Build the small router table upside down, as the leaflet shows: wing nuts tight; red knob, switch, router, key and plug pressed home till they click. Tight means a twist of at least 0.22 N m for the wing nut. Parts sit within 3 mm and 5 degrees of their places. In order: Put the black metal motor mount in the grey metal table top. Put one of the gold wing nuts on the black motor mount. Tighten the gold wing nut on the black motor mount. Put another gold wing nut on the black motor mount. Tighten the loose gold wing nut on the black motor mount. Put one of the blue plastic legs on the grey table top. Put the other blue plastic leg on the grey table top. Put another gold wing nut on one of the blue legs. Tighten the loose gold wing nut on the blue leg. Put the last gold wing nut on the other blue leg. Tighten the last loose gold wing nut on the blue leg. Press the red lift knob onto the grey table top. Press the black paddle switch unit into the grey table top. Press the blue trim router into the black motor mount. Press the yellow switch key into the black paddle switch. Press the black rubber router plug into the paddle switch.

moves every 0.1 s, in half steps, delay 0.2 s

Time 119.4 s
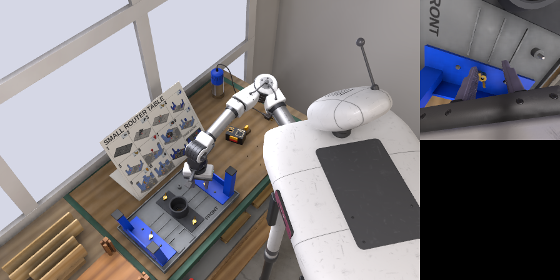C552 R477846456501600500401501515042e541770516

R490500544
R507500549
R517500544
R532502522
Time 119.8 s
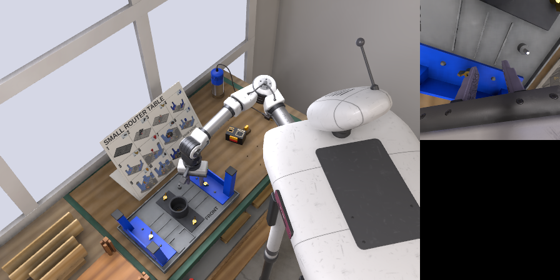C552 R474846462501600500401501515042e542771517

R540502501
R532502479
R516500463
R499500452
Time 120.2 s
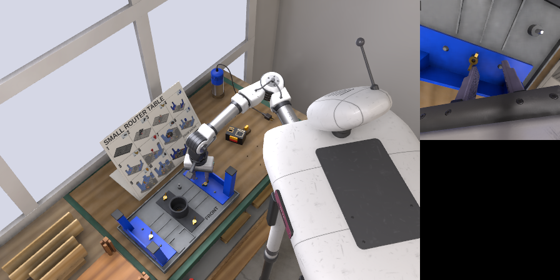C552 R480846465500600500401500515041e549771520

R487500448
R472500467
R461500492
R466500513
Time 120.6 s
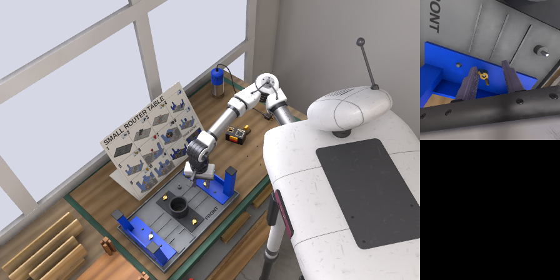C552 R479846456501600500401501515042e544770518

R476500528
R493500546
R509500555
R525502541
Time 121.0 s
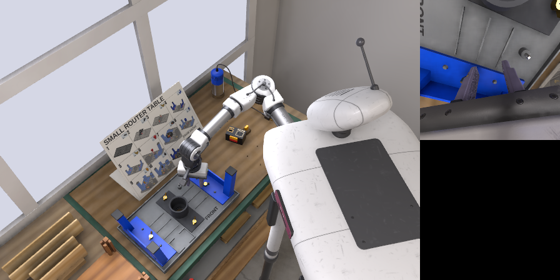C552 R474846461501600500401501515042e542772517

R535502515
R533500493
R527500483501494498500
R521502477501458498500
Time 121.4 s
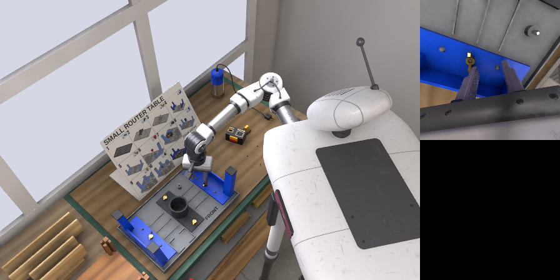C552 R479846465500600500401500515041e549771520

R518502476500420500500
R513506480500400500500
R510510485500394500500
R507510492501396498500
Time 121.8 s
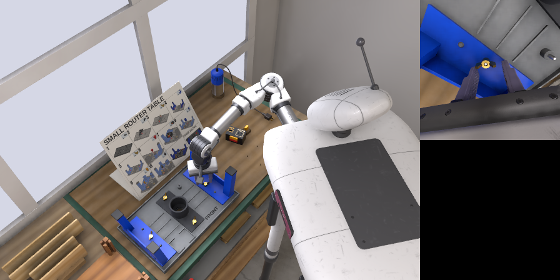C552 R483847461500600500403500476042e549772520

R502508496501402498460
R500506500500428500460
R500504500500458500460
R500502500500482500500
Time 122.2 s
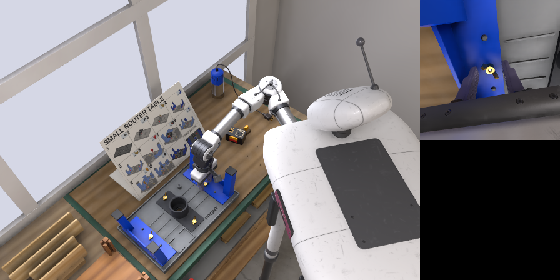C552 R484848460500600500444500417042e548778521

R500500500500496500461
hold
hold
hold
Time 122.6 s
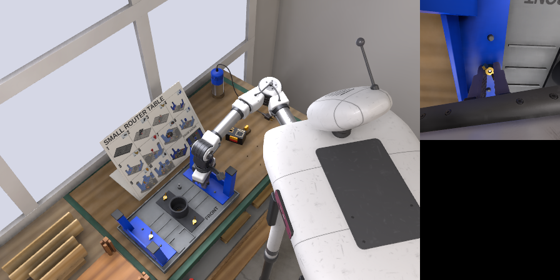C552 R484849460500600500455500411013e548779522

hold
R500500500500546500500
R500500500500592500500
R500500500500610500500
R500500500500610500500
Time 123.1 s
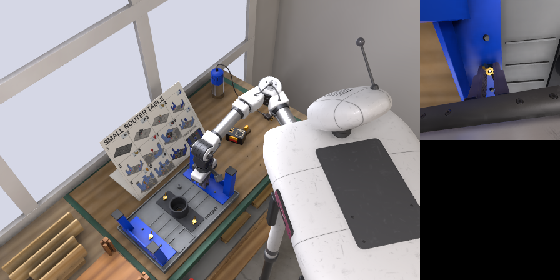C552 R484849460500600500428500430013e548777521

R500500500500612500500
R500498500500612500500
R500498500499612502500
R498498499499604502500
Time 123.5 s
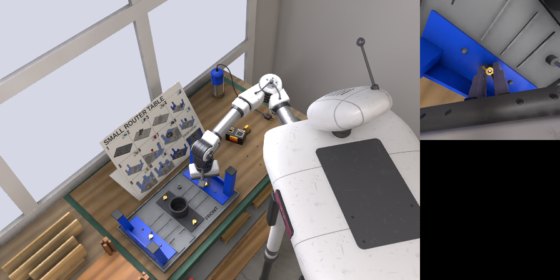C552 R484849460501600500400501506013e548773520

R498498499499566502500
hold
R498498499500506500500
hold
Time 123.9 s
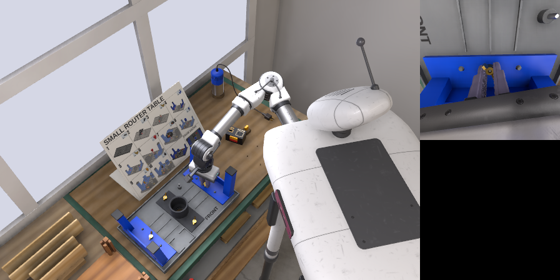C552 R484849460501600500414501551013e548770519

hold
R497498501499502502517
hold
hold
hold
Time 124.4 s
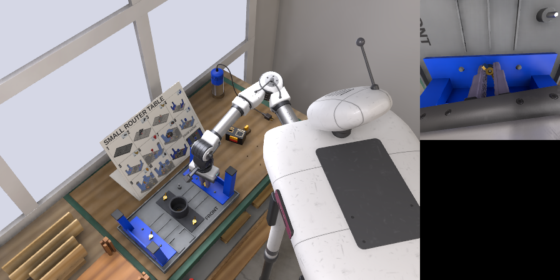C552 R484849460501600500415501552013e548770519

hold
hold
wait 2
R501470498
R504438500500502500500e515490501
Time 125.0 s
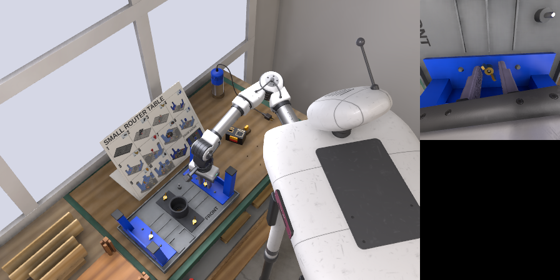C552 R484849460500600500415500553030e548770519

R510414510497506501500e533498511
R517408523494510503500e555492516
R531418544491516509500e585488519
R543438564490522510516
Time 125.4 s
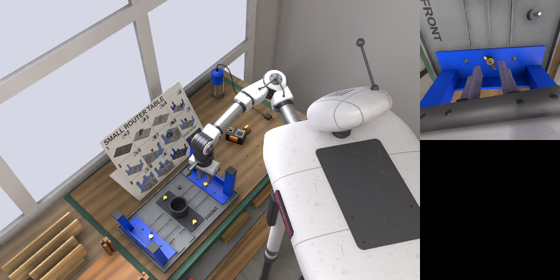C552 R485835461499600498417500555030e555767521

R549464581489526512500
R552486589488528514500
R554494593490528515500
R554494593490528515500
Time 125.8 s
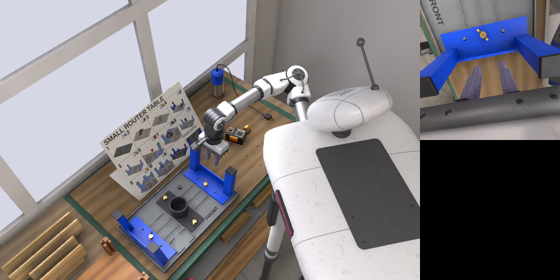C552 R494823475490599491427498568044e582770525

R554494593490528515500
R552494594490528515500
R551494596490528515500
R551496596490526515500
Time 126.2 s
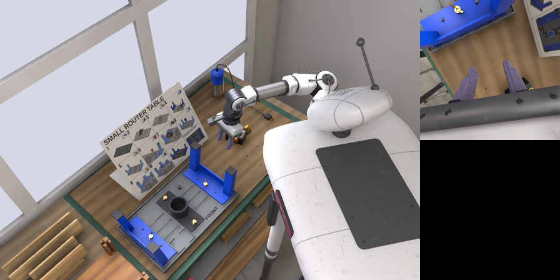C552 R506822495476596487443497582046e609780523

R550496597491524516500
R547498598491524516500
R543500601494524515500
R541502602494522515500
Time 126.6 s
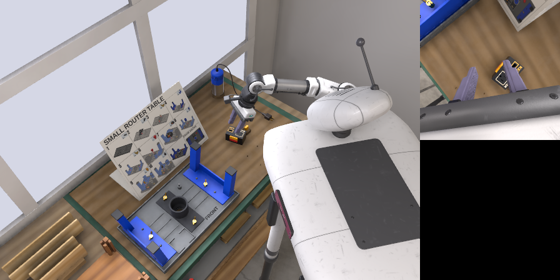C552 R516821516462591486461498592046e627790516

R538504602495520518500
R535506603495520518500
R532508604498518517500
R530508605498518517500
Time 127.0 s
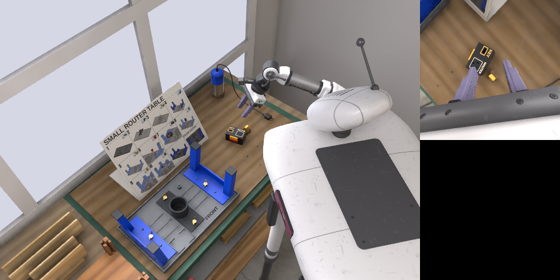C552 R524821535450586488474498597046e633797512

R527510606498518517500
R527510606499516518500
R527510606499516518500
R527508606499516518500
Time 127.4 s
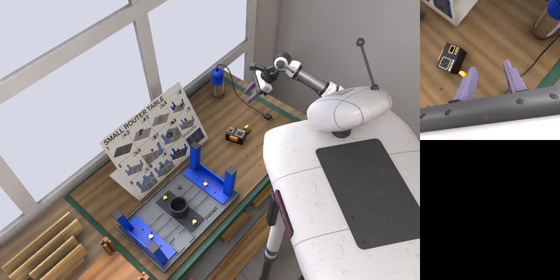C552 R531823561437577494489499599046e634806511

R522510607499516518500
R511512606499516518500
R488518603499514518500
R461522597499512515500
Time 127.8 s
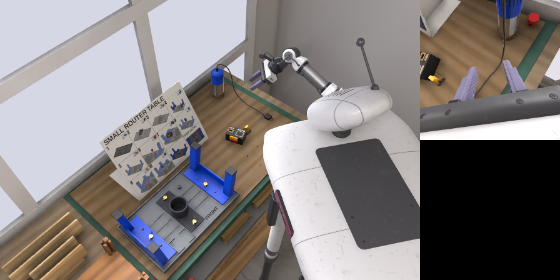C552 R536825581428570500499499600046e631810513

R434526585501510512500
R419528570502506508500
R413530555502504505500
R414530545502504505500
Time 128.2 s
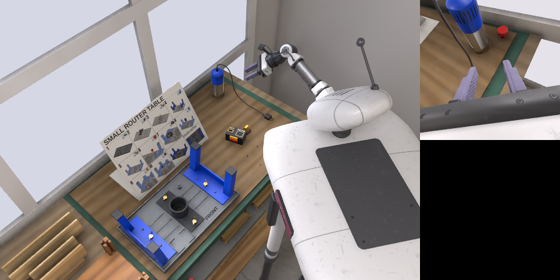C552 R529830602421561506508500600046e617812520

R422528531
R432526516
R451520507
R468514505
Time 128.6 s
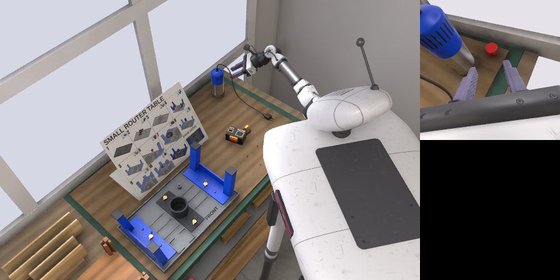C552 R513837612419558508510500599046e598813526

hold
R494500499
R498498499
hold
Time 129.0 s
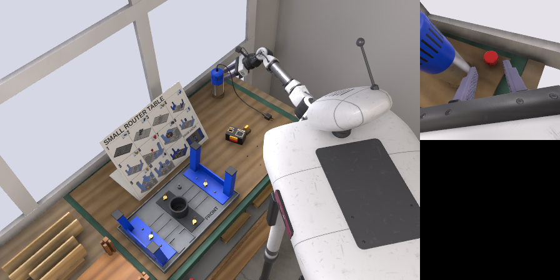C552 R505840613419558509510500599046e592813527

R497502501
R478516504500498500500
R458530507500494500500
R449538506
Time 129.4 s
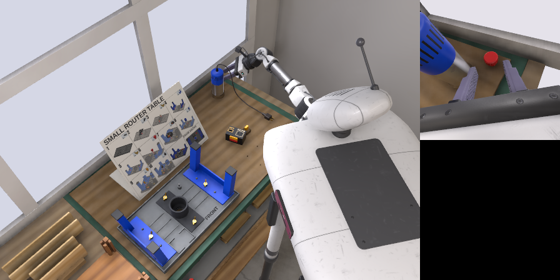C552 R505840613419558509510499599046e592813527

R457536504
R470528502500498500500
R480520503
hold
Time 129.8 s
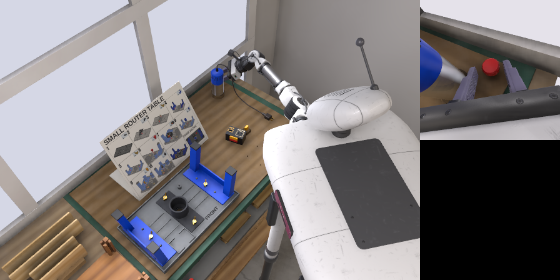C552 R495848614419558506507500600046e577813528

R497502501
hold
hold
R500500500500500500460
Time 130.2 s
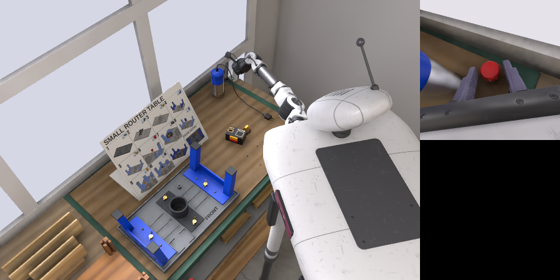C552 R493850615419558506507499600046e575813528

R500500500500500500460
R500500500500500500460
hold
R500500500500500500461
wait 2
